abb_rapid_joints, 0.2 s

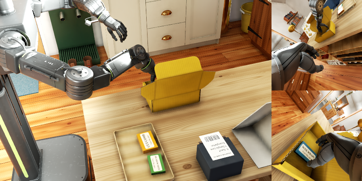R joints 78 44 -87 88 44 -63 49, 641 -237 72, 5 -19 -98, 100 5 4, 64, tips 13 1 104, 18 78 105, 3 77 105, -11 77 102, -23 78 90. L joints 68 51 -69 123 55 -56 20, 506 86 155, 26 -5 -96, -61 76 -21, 31, tips 12 -17 104, 18 -60 105, 3 -61 105, -11 -61 102, -23 -62 92. Torso joints 672. Base. Camera 380 -1275 896, 11 78 -62, 98 -19 -7
T_ROB_R: MoveAbsJ [77.6,44.1,-87.3,88.0,44.5,-62.6,48.8], vmax, fine, tool0;
T_ROB_R: g_MoveTo 64.0;
T_ROB_R: Set_thumb [12.7,1.3,104.5];
T_ROB_R: Set_index [17.9,78.4,105.4];
T_ROB_R: Set_middle [3.2,77.2,105.3];
T_ROB_R: Set_ring [-10.9,77.4,102.1];
T_ROB_R: Set_little [-22.7,78.4,90.4];
T_ROB_L: MoveAbsJ [68.3,51.3,-69.3,122.7,55.1,-56.1,20.3], vmax, fine, tool0;
T_ROB_L: g_MoveTo 30.5;
T_ROB_L: Set_thumb [12.2,-17.5,104.1];
T_ROB_L: Set_index [18.0,-60.4,105.5];
T_ROB_L: Set_middle [3.0,-60.8,104.9];
T_ROB_L: Set_ring [-10.9,-60.8,102.3];
T_ROB_L: Set_little [-23.1,-62.5,91.8];
Set_torso [671.8];
Set_base [0.0,0.0,0.0];

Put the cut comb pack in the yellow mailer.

T_ROB_R: MoveAbsJ [79.1,52.8,-86.8,106.1,40.1,-69.2,56.9], vmax, fine, tool0;
T_ROB_R: g_MoveTo 63.6;
T_ROB_R: Set_thumb [12.8,1.3,104.5];
T_ROB_R: Set_index [18.0,77.5,105.4];
T_ROB_R: Set_middle [3.3,77.9,105.3];
T_ROB_R: Set_ring [-10.9,77.5,102.1];
T_ROB_R: Set_little [-22.6,78.5,90.7];
T_ROB_L: MoveAbsJ [68.4,51.2,-69.3,122.6,55.1,-56.2,20.4], vmax, fine, tool0;
T_ROB_L: g_MoveTo 30.1;
T_ROB_L: Set_thumb [12.3,-17.1,103.9];
T_ROB_L: Set_index [18.0,-60.3,105.5];
T_ROB_L: Set_little [-23.0,-62.2,91.8];
Set_base [-0.2,0.0,0.0];
